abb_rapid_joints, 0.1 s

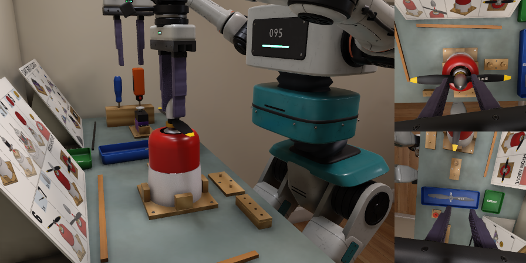R joints 135 42 -117 93 122 -95 143, 452 -237 287, 0 0 -100, 99 -14 0, 42. L joints 104 19 -86 89 104 -98 -109, 452 45 209, 0 0 -100, -2 -100 0, 52. Torso joints 281. Base. Camera 723 672 360, -45 -85 -28, -89 46 0
T_ROB_R: MoveAbsJ [135.3,41.8,-116.6,93.0,122.4,-94.5,142.5], vmax, fine, tool0;
T_ROB_R: g_MoveTo 41.8;
T_ROB_L: MoveAbsJ [104.3,18.5,-86.4,89.0,103.6,-98.2,-109.5], vmax, fine, tool0;
T_ROB_L: g_MoveTo 52.2;
Set_torso [280.6];
Set_base [0.0,0.0,0.0];

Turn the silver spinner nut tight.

T_ROB_L: MoveAbsJ [107.0,18.0,-84.2,86.5,105.7,-101.7,-110.4], vmax, fine, tool0;
